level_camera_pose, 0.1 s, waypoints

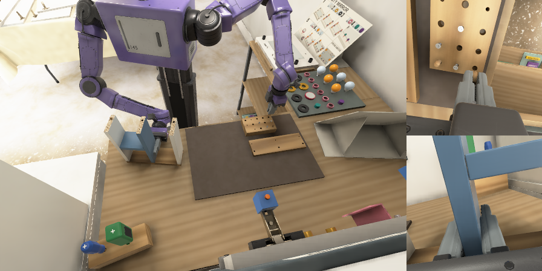R -236 732 412, -8 -7 -99, -100 0 8, 20. L 313 708 619, 1 100 0, -17 0 99, 6. Base. Camera 799, -1 83 56, 100 2 0
R441683353492493401400500508020 L578677405501600500483500599006 B500500500

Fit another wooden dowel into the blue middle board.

R441683353492495400400500508000 L575670402500600500484500599000
